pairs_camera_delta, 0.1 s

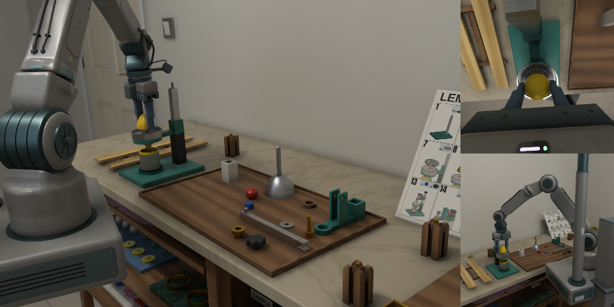R -242 -89 1412, 7 95 31, 61 20 -76, 48. Camera 486, -6 -95 -30

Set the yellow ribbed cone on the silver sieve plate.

position x=+0 y=+6 z=+2 grip=-6
